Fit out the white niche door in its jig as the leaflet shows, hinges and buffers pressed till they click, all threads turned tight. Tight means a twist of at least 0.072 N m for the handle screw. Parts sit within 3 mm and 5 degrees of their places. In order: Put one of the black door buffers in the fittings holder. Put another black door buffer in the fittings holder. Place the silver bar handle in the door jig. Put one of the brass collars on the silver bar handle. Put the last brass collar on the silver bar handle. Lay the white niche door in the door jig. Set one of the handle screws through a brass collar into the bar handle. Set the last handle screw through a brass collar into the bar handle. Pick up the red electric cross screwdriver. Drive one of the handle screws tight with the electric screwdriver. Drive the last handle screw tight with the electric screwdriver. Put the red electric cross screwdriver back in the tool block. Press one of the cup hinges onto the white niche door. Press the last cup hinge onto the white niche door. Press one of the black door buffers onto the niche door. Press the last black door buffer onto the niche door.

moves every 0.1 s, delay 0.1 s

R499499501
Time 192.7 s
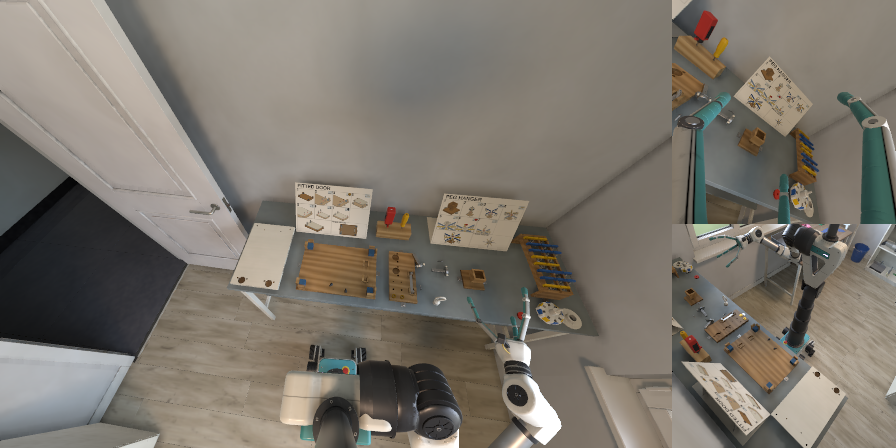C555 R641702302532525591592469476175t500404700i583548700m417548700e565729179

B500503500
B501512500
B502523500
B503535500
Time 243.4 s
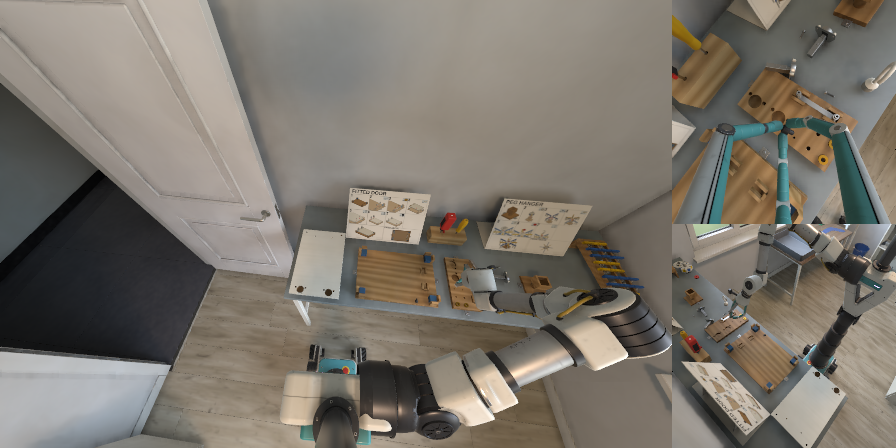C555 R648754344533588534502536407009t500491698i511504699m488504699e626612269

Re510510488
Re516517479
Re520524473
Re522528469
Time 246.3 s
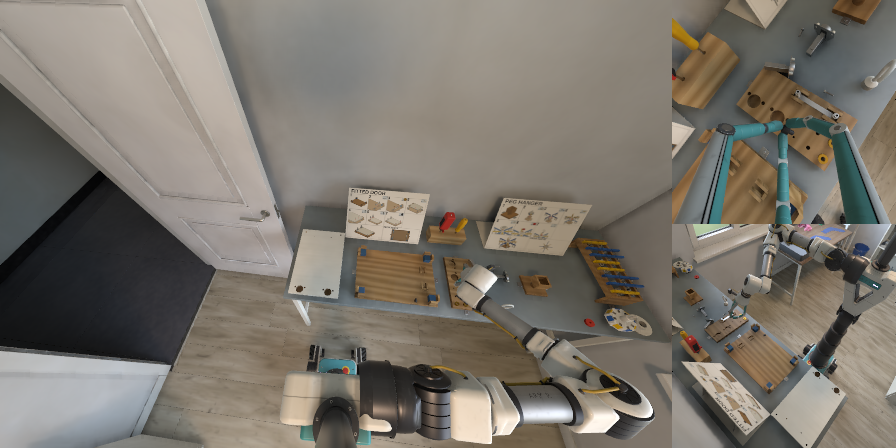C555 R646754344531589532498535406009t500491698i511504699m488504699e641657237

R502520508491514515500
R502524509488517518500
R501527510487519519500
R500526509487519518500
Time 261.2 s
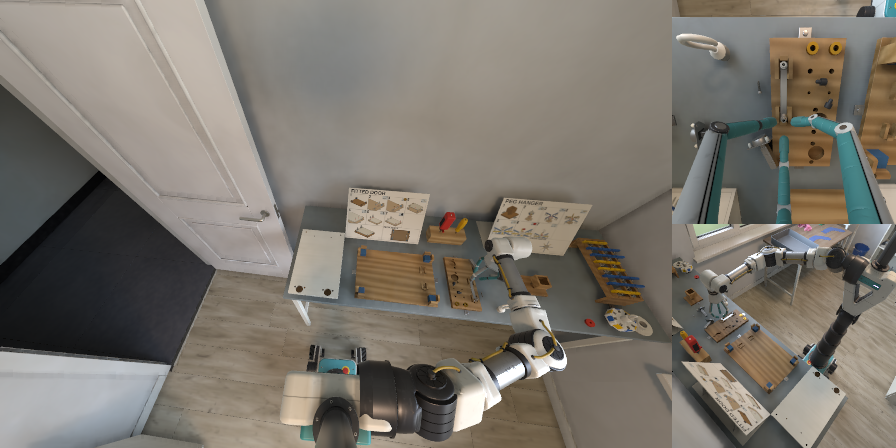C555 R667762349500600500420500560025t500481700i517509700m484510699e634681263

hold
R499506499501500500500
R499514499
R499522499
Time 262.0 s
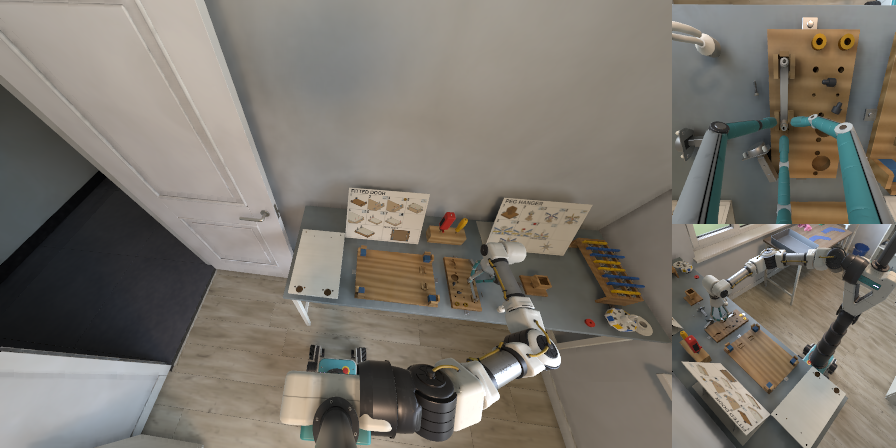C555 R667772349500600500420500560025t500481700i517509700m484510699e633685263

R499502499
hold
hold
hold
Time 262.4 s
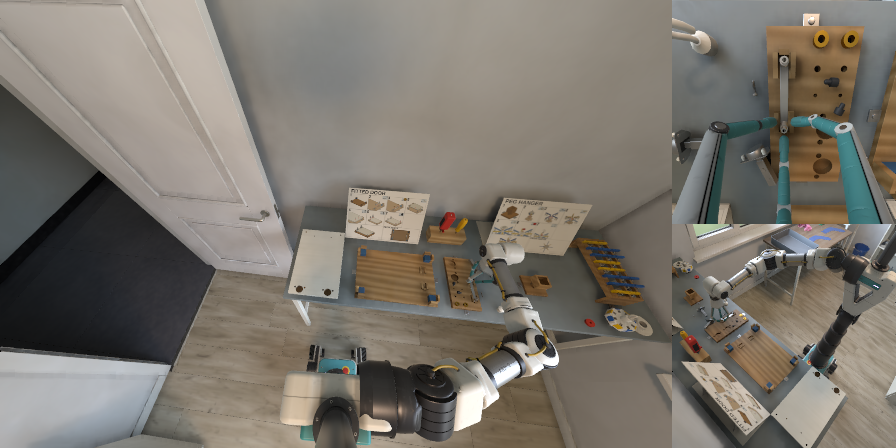C555 R667773350500600500420500560025t500481700i517509700m484510699e633685264

Rt500506500i495497500m504497500
hold
Rt500506500i495497500m504497500
Rt500506500i495497500m504498500
Rt500506500i495497500m504498500
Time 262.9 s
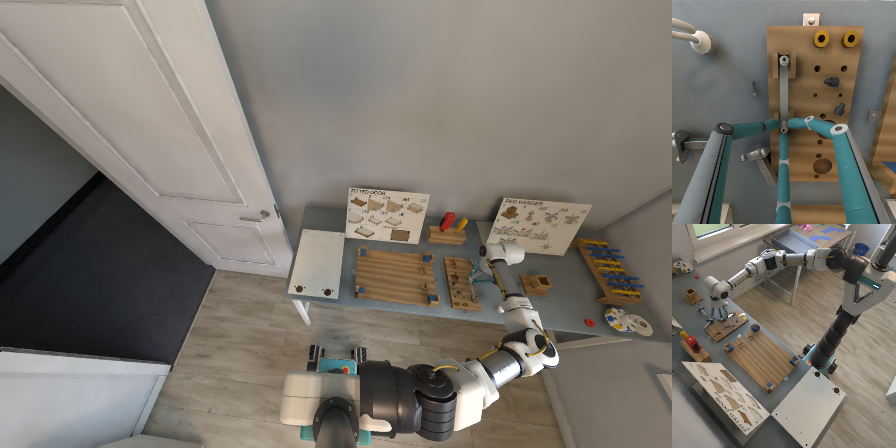C555 R667773350500600500420500560012t500489700i511506700m488506700e633685264

Rt500506500i495497500m504498500
Rt500500499i499499499m501500500
Rt500505498i493495497m506497498
Rt500509497i489493495m509495496
Rt500509497
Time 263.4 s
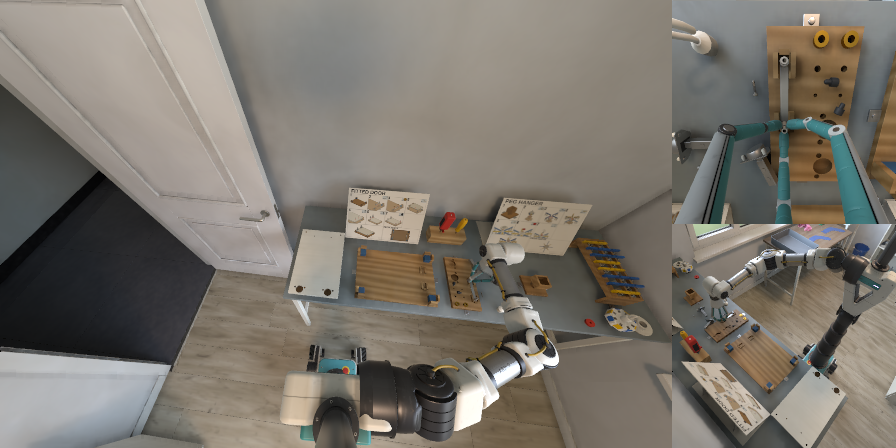C555 R667773350500600500420500560008t500491700i509506700m491505700e633685264

hold
Rt500505498i492495497m505497498
hold
Rm506497498
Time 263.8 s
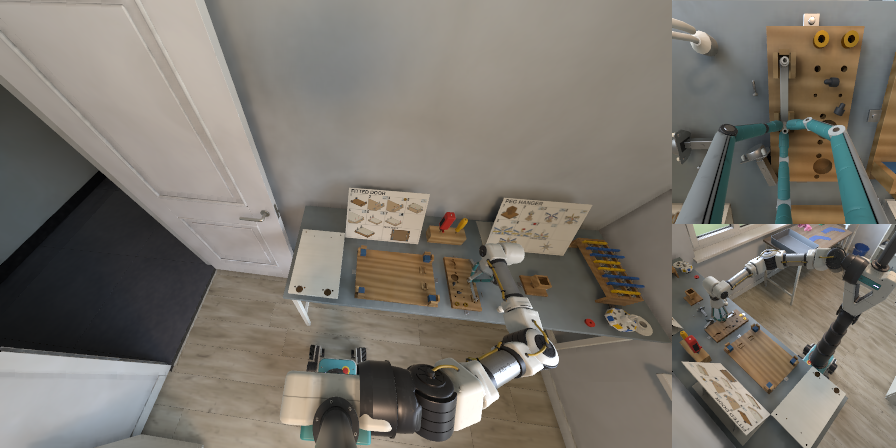C555 R667773350500600500420500560007t500491699i509506700m491505699e633685264

Ri492494497
hold
R498497498
R498490498
R498482498
R498473499
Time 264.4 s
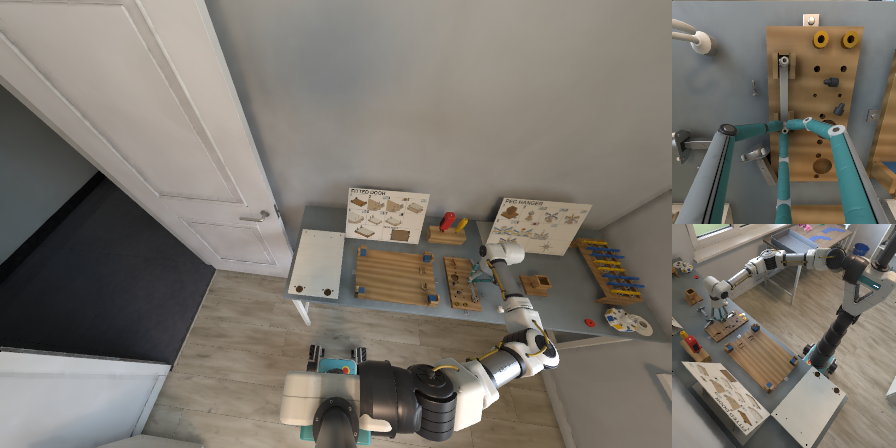C555 R667771349500600500420500560007t500491700i509506700m491505699e634684263

R496468500
R485472503
R472479507
R456490511e499500503
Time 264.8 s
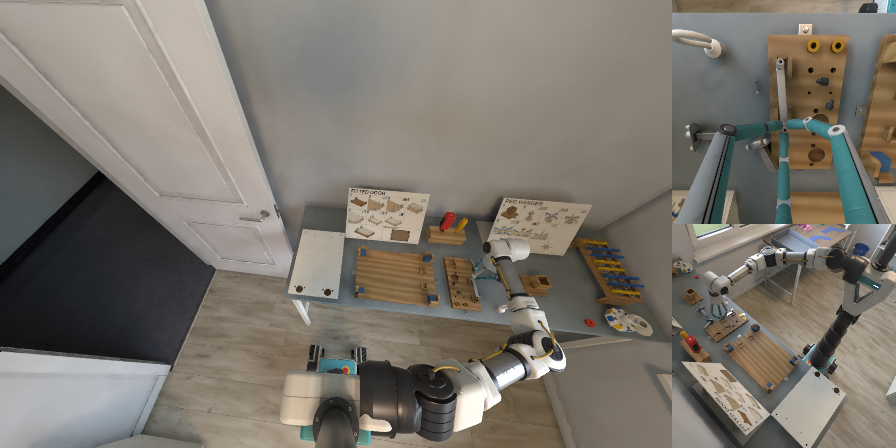C555 R665763350500600501420500560007t500491700i509506700m491505699e635681262

R445496515
R439500516
R437501517
R437502516i492494496m506498498
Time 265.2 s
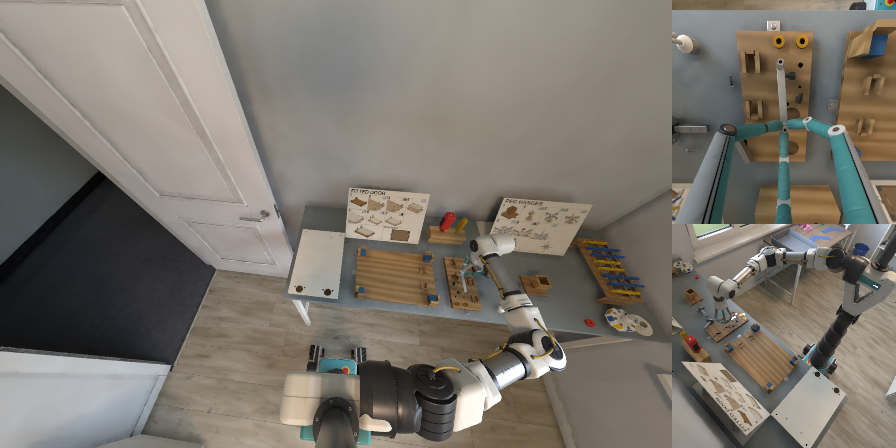C555 R648761355501600500420500560007t500491700i509506700m491505699e634683264

R437502517500501501500
R438501517
R438501517
R442503515
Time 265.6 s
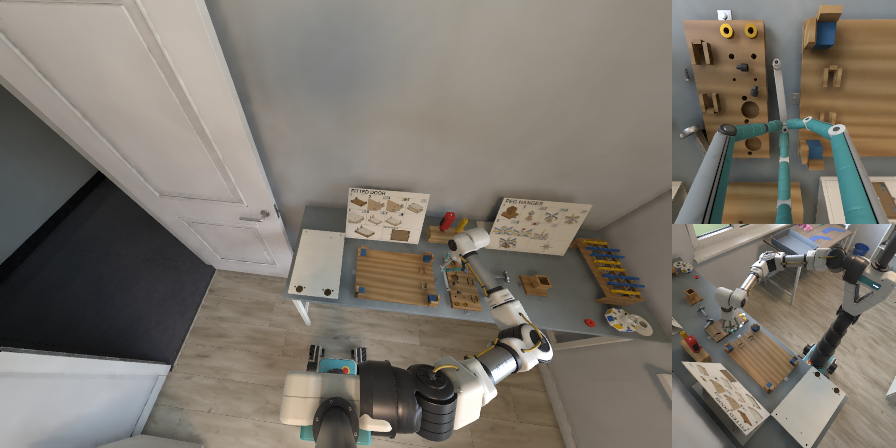C555 R627763361500600500420500560007t500491700i510505700m491506699e630688269

R448505513
R463509509
R478510505
R491508501
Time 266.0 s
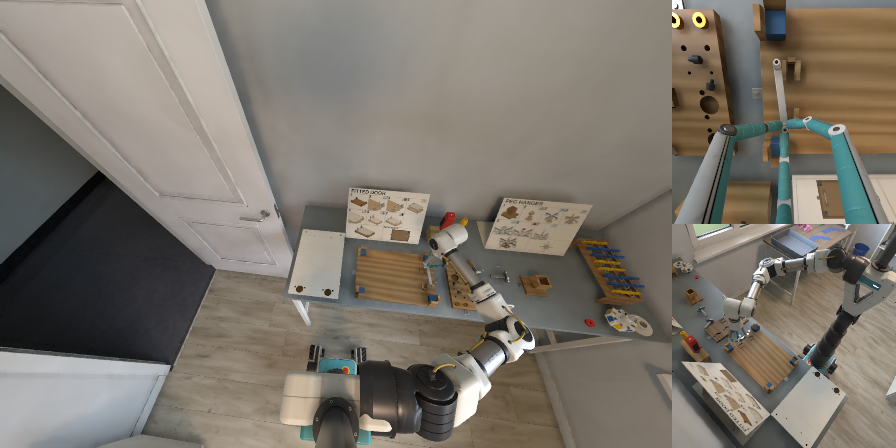C555 R613764365500600500420500560007t500491700i510505700m492506699e627692274

R497504499
Ri490495496m505497498
hold
hold
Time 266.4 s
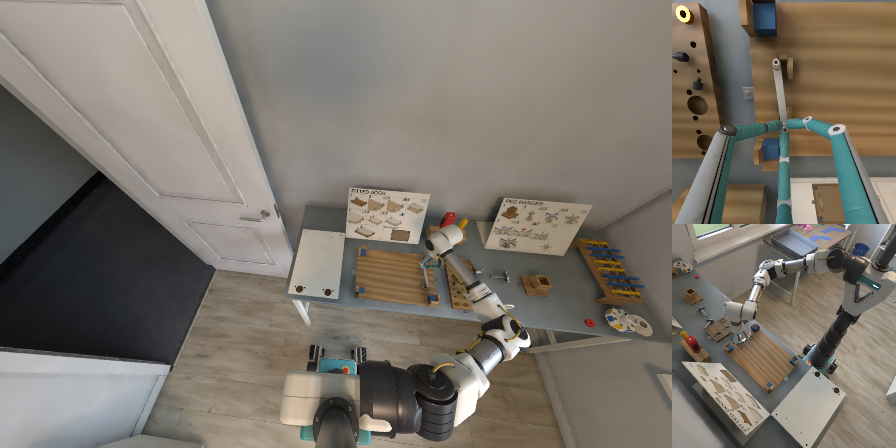C555 R611767366500600500420500560007t500491700i510505700m491506699e626694275

R499499499500502500500
R500499499500505500500
R500500499500507500500
R500501499500508499500
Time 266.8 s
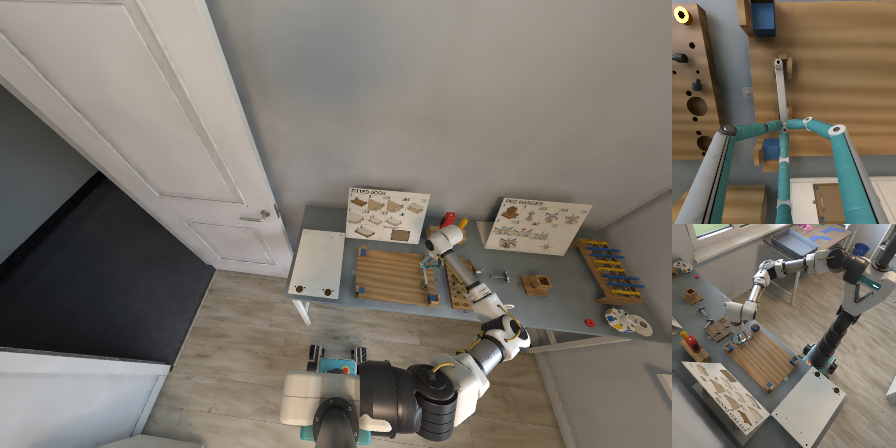C555 R611767366500600500422499563007t500491700i509505700m491505699e626694275

R499506499500506499500
R499510499
R499514499500502500500
R499514499
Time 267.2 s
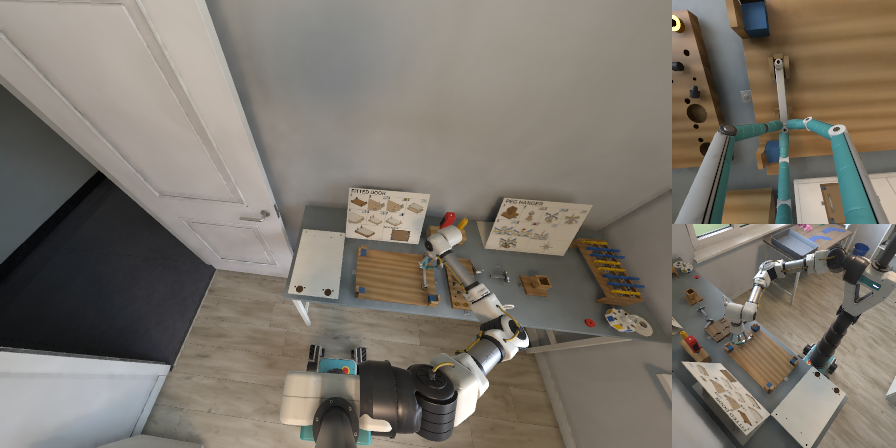C555 R611770366500600500426500568007t500491700i509505700m491505699e625695275

R499512499
R499509499t500504499i493496498m503498499
Rt500501500i498499500m501499500
Rt500499500i501500500m499500500
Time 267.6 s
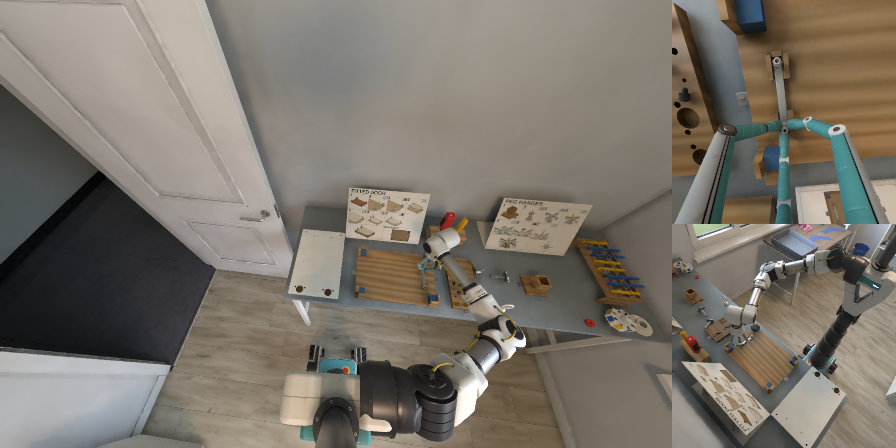C555 R611774366500600500427500568008t500491700i510506700m491506699e625697275

Rt500499500i501501500m499501500
Rt500498500i501501500m499501500
Rt500497500i502501500m498501500
Rt500494500i504502500m495503500
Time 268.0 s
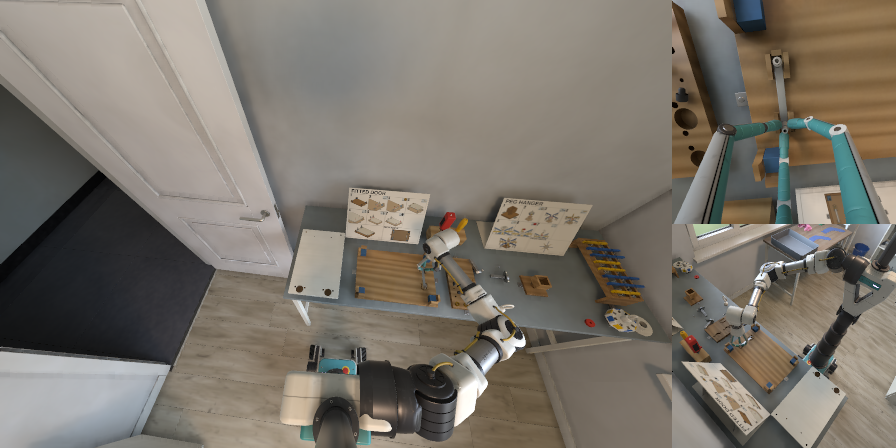C555 R611775366500600500427500568012t500489700i511507701m489507699e625697275

Rt500493500i505503499m495503500
Ri503502499m497502500
hold
hold
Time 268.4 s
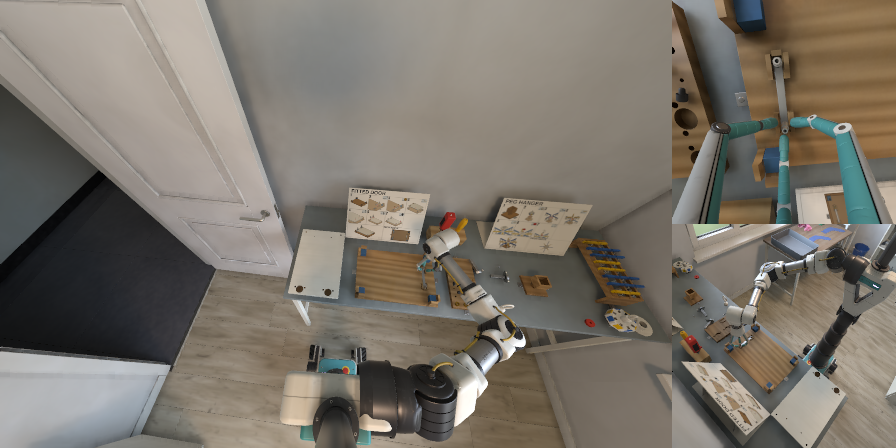C555 R611775366500600500427500568024t500481700i516509700m485509699e625697275

hold
R499492499t500499500i501500500m499500500
R500485497t500498500i502501500m497501500
R506479491500499500500t500496500i504502500m495502500
R514478481500498500500m496502500
